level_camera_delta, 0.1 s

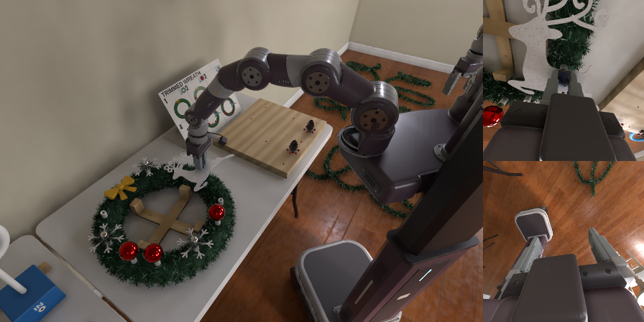R 863 587 1020, 0 100 0, 96 0 28, 94. L -151 761 768, -4 100 -1, 39 3 92, 22. Base. Camera 1652, 0 70 72, 100 0 0

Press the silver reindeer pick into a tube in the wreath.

R498499500500500500500 L500499500499500500478 B500500500
